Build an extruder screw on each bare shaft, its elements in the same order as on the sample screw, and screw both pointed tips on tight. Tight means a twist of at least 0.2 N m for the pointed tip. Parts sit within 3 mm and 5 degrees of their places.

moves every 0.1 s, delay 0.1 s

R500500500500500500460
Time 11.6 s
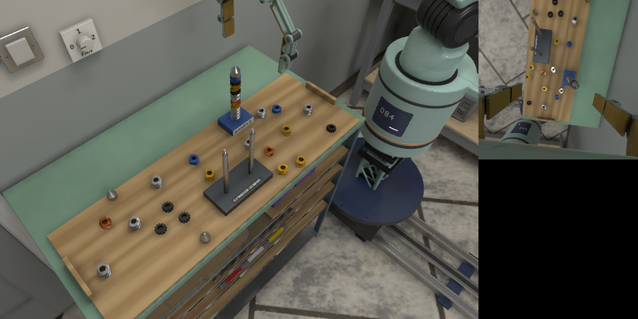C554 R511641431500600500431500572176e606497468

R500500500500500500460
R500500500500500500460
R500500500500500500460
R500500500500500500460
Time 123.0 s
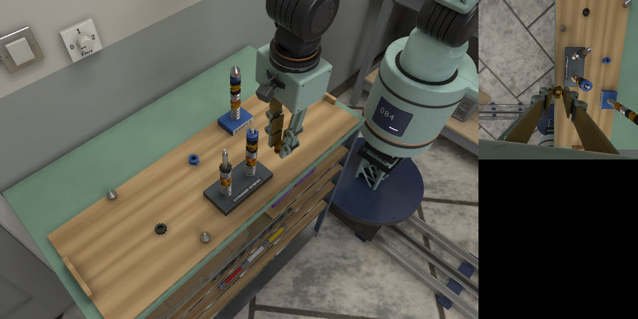C554 R524663378500600500439500579028e597507439

R453481484500495501500
R451486488499495501500
R454493495499496501500
R460499501499496501500
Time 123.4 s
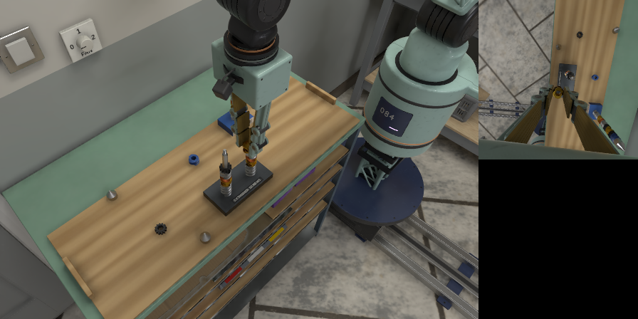C554 R505655372501600500433501575028e587513435

R471503504
R481503504500498502500
R491502503
hold
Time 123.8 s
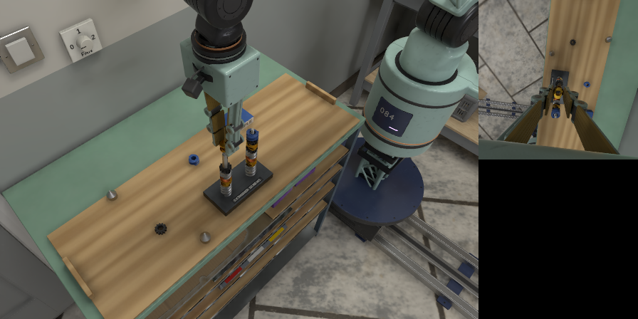C554 R494656374501600500431501572028e579518434

hold
hold
R500507500500499500500
R500514500500498500500
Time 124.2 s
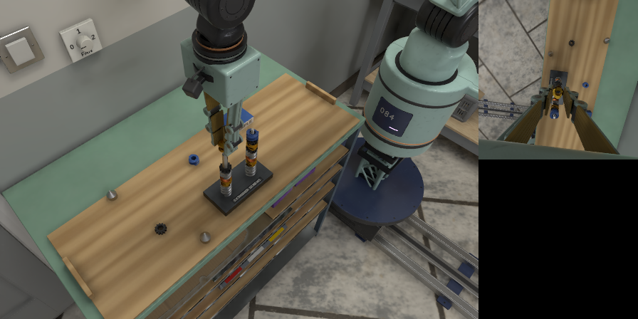C554 R494656374500600500430500572028e579517434

R500520500500498500500
R500520500
R500525500499498500500
R500528500
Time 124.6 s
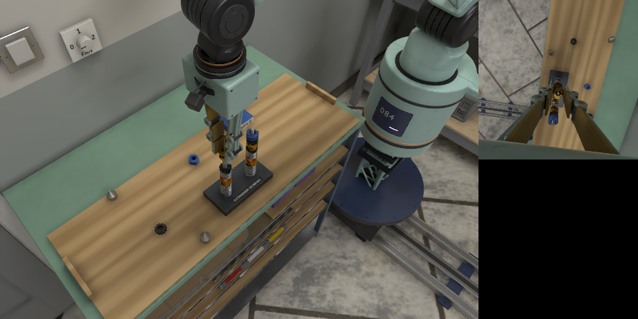C554 R494664374500600500429500570028e577520432

R500524501500498501500
R500516500500498501514
R500507500
hold
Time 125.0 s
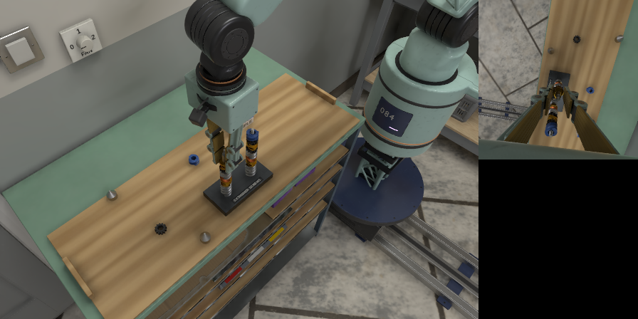C554 R494673374500600500427500568028e574523430

hold
hold
hold
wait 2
R492497491
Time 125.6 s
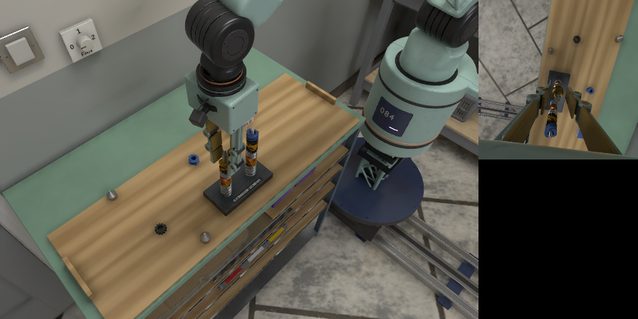C554 R493673374500600500427500568042e574523430

R483496482
R470502473500501500500
R461511470
R456523471500502500500
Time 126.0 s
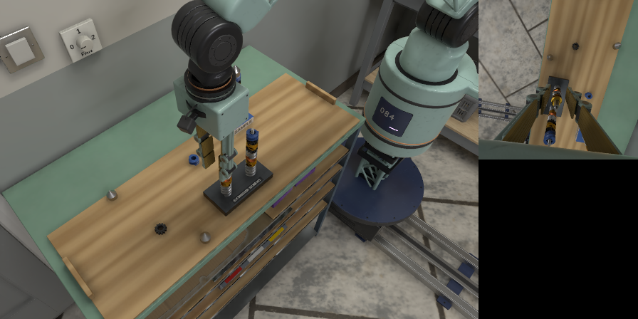C554 R487672368500600500427500568042e569527426

R456533476499503500500
R456537478499503501500
R457538479499502502500
R461534480498502503500
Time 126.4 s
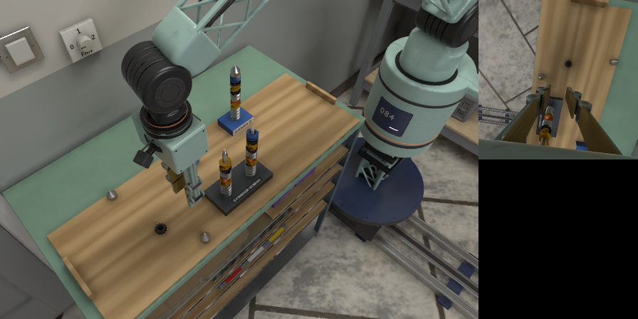C554 R469684357502600501429501571042e553546416

R465530483498502503500
R474522487498502503500
R483516491
R492506496
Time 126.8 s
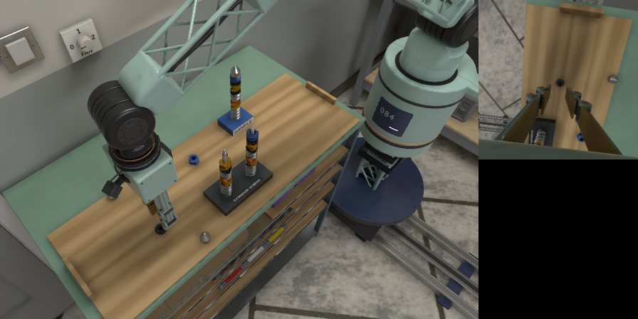C554 R455696350502600501431501573042e542564410

R497502498499500502500
hold
hold
R500512500500501501500
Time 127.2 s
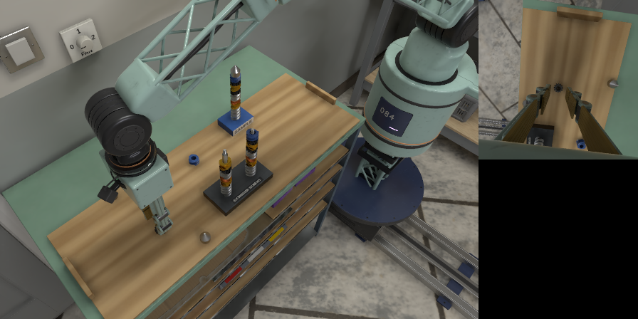C554 R453698349500600500431500573042e541566409

R500524500500502500500
R500528500
R500520500
R500509500499501501500
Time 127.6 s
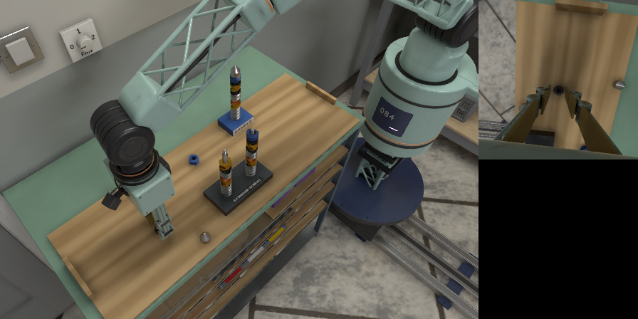C554 R453706349501600501433500574042e539569408

hold
hold
R500500500500500500479
hold
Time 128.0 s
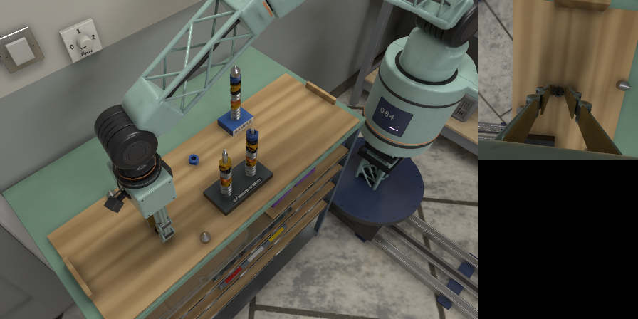C554 R453708349500600500433500575042e539569408

hold
hold
hold
hold
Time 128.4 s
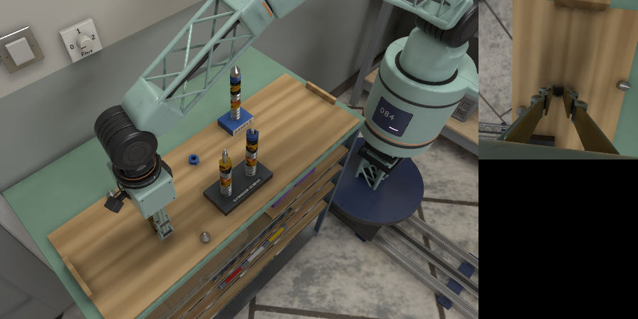C554 R453708349500600500433500575028e539570408

R500498500500500500492
R501489500
R503477502
R511464507500499500500
R519456512
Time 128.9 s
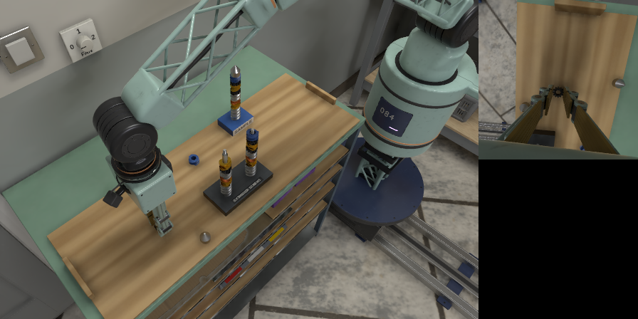C554 R454702349499600500433500574028e540567409

R525452515
R527452516
R527454517502499498500
R527453517
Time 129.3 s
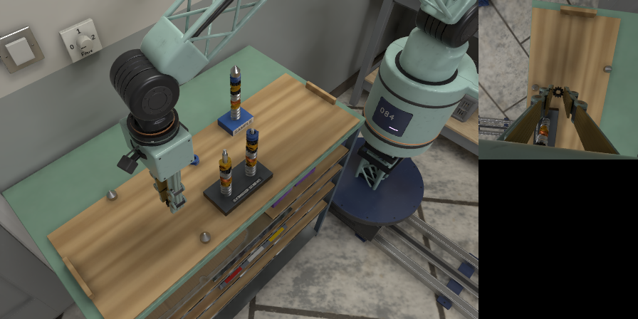C554 R464683356498600499433500574028e551548416

R528454517
R530455518501499498500
R532459519
R534465521
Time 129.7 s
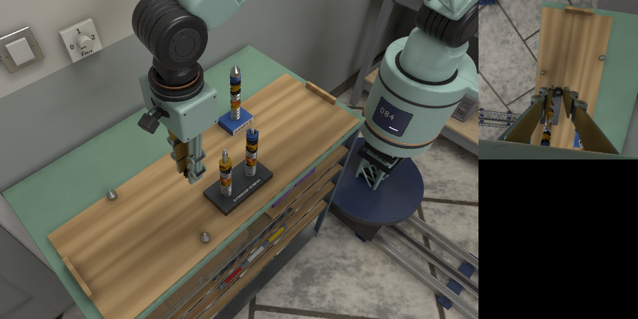C554 R476663363498600499431499573028e564532424

R536478522502499497500
R534492521
R526501516
R517502511501500498500
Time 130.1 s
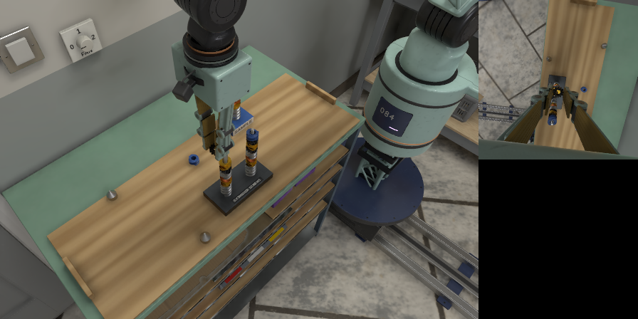C554 R490656372498600499431499572028e577519433

R508502505
hold
hold
hold
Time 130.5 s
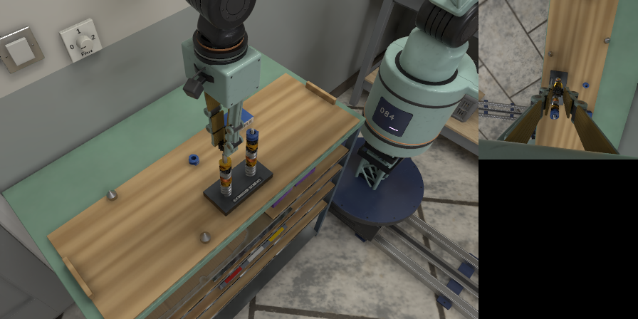C554 R494656374500600500431500572028e580517434

hold
R500506501500499500500
R500512501
R500516500500499500500
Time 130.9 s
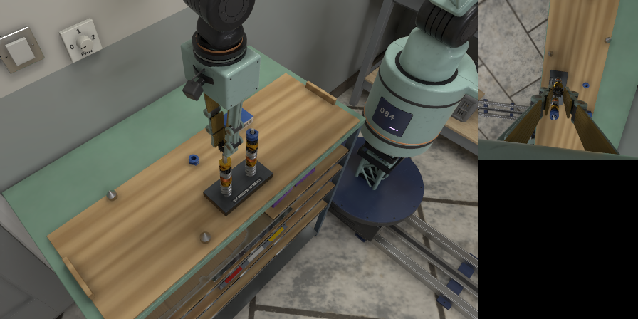C554 R494658374500600500430500572028e579518434

R500516499
R500517499500499501500
R500518500500498501500
R500515500499497500500
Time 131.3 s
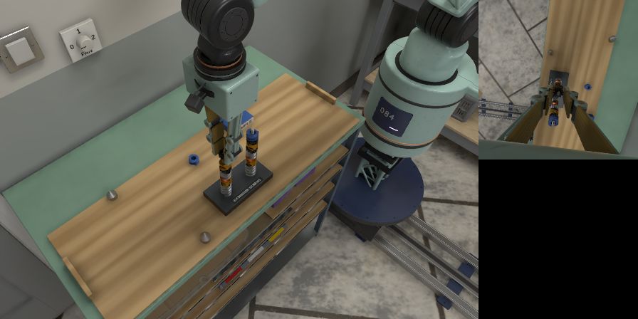C554 R493665374500600500429500571028e577520432

R500511500499498500514
R500505500500499500500
hold
hold
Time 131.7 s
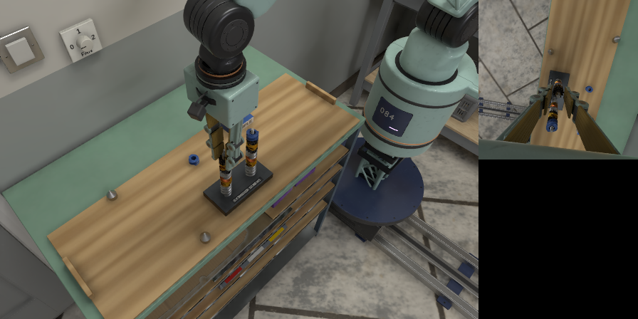C554 R494669374500600500427500569039e575521431

hold
hold
R493497493
R483496485
R469500482500503500500
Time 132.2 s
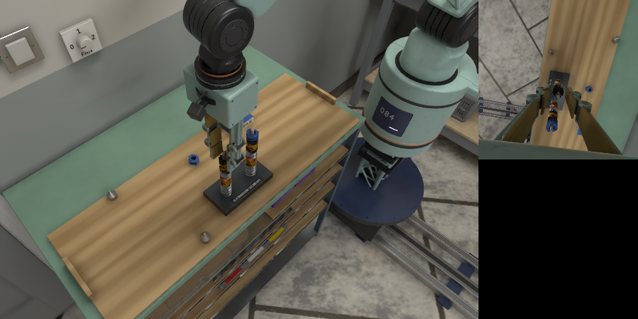C554 R493668373500600500427500569042e575522431

R460507488500507500500
R460518506500512500500
R466529523499516501500
R476534537499516501500
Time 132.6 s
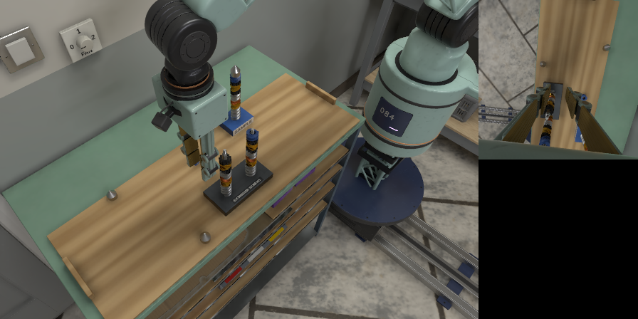C554 R478671369501600501434500575042e564531426

R485535542499515502500
R492534545499514502500
R496532545500513502500
R497530542500512501500
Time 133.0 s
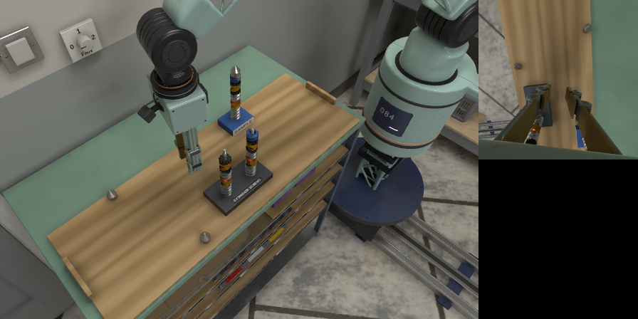C554 R471686386501600500453501588042e555535433

R498526536501510501500
R499519526501508501500
R499512516501505500500
R499505508
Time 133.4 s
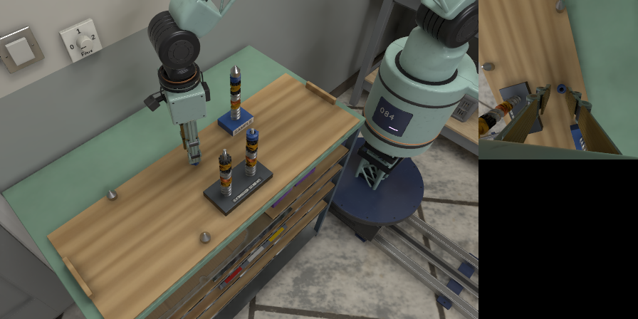C554 R470697401500600499467501594042e551536439

hold
hold
hold
R500512500
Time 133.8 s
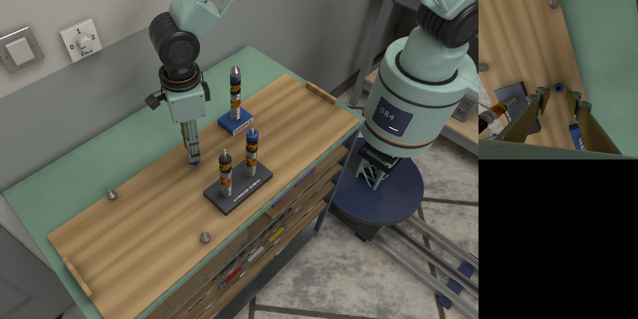C554 R469698403500600499469501595042e550536440

R500524500
R500527500
R501519500500500501480
R500509500500500501500
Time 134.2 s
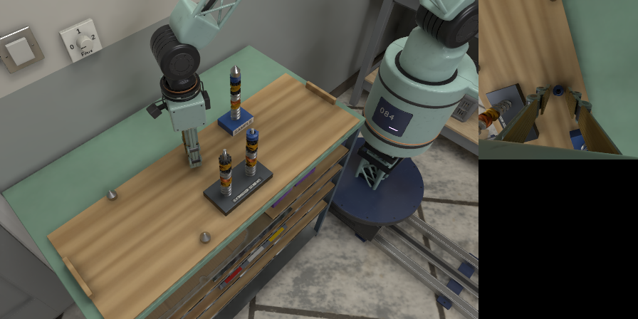C554 R469706403501600500468500595042e547540438

hold
hold
hold
hold
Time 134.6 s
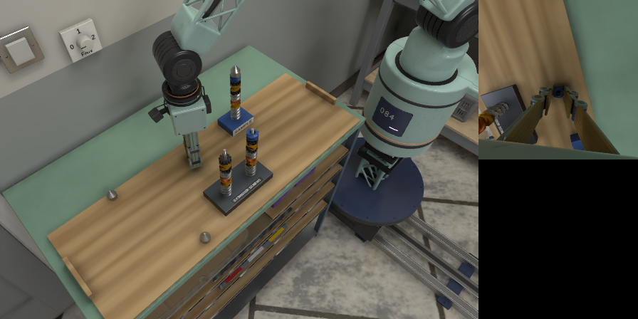C554 R469708403500600500468500595028e546541438

R500498500500500500492
R501488499
R502474497500499500500
R507459491500495500500
R513450485500491500500
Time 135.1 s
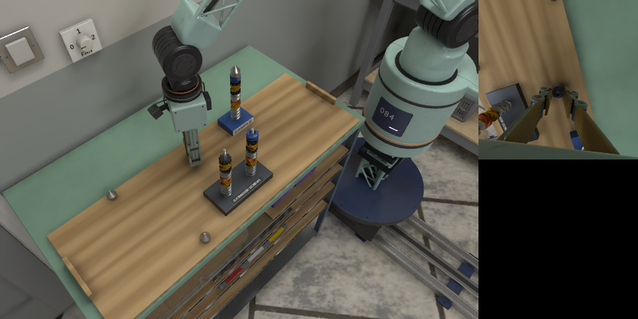C554 R470703402500600500468500595028e549538439

R517446481501489499500
R517446480501489499500
R516447480500490498500
R517447479500490498500
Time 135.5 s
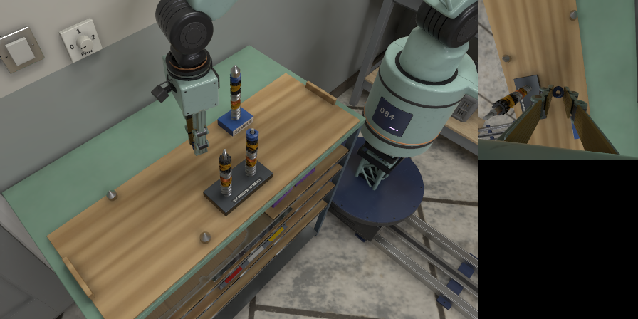C554 R476681395498600500455499589028e562527439

R519448477500488498500
R522454475500486499500
R525469470500487499500
R527485467500489499500
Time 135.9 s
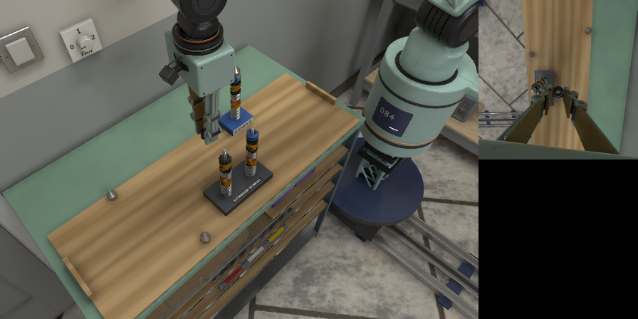C554 R484659386499600500440499580028e574519439

R521499473500493498500
R515502483500496498500
R507502492
R503501497499499499500
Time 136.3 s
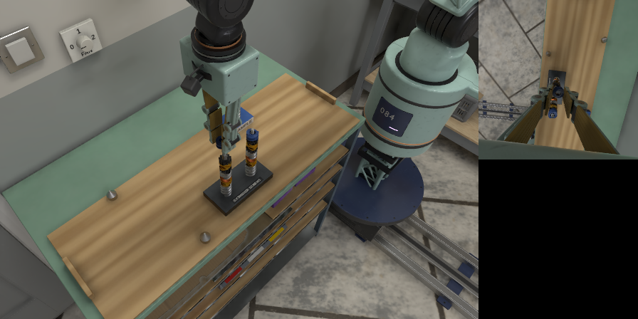C554 R493656375499600501431499572028e580517434

hold
hold
R499507500500499500500
R500513501500497500500
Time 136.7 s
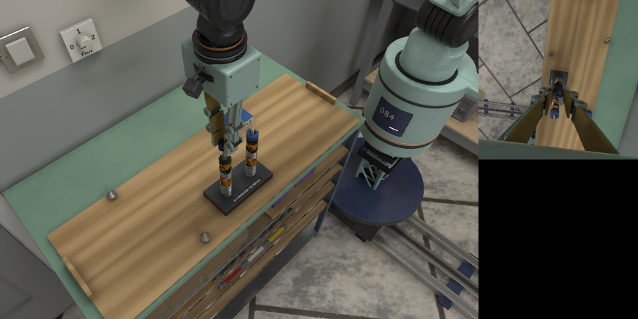C554 R494656374500600500430500572028e579517434

R500517500500496500500
R500516500
R499515500500498501500
R500512500500498500514
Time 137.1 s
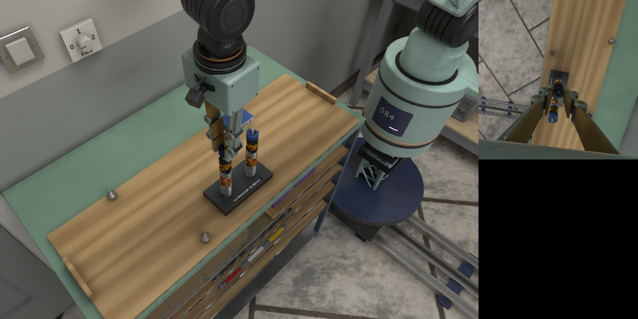C554 R494662374500600500428500569028e577519433

R501506500
R500502500
hold
hold
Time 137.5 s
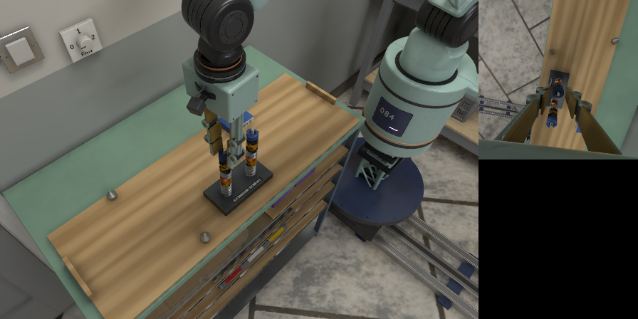C554 R494666374500600500426500568042e576520432

hold
R493497492
R484496484500499500500
R470499479500495500500
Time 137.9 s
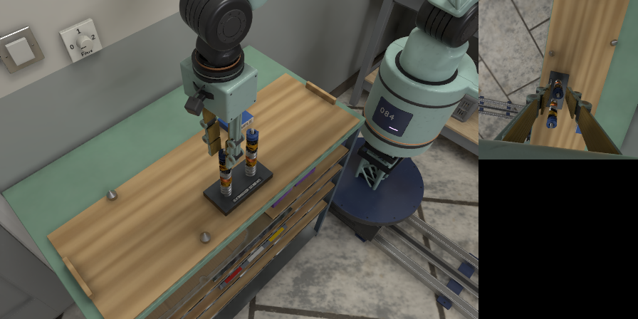C554 R492664372500600500426500568042e576521432

R459505481500489500500
R451514490500481500500
R449523500499475501500
R449527505499473501500
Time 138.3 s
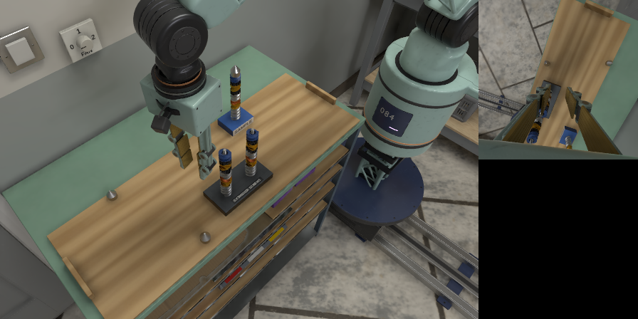C554 R475668366501600501414501551042e564531425

R450527507499473502500
R450528506499473502500
R449527507498473502500
R448528506499473502500
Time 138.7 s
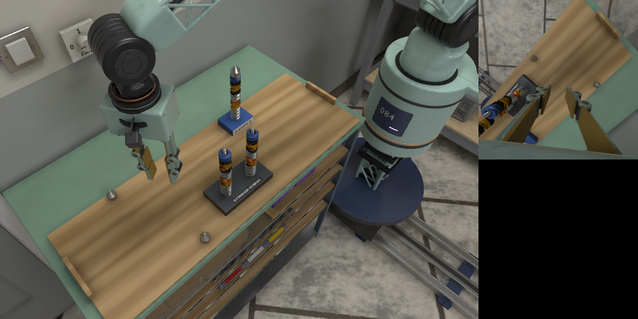C554 R454678369502600501401502514042e548547423

R449527506499473503500
R450527506499473503500
R450527506499473502500
R453526506499475502500
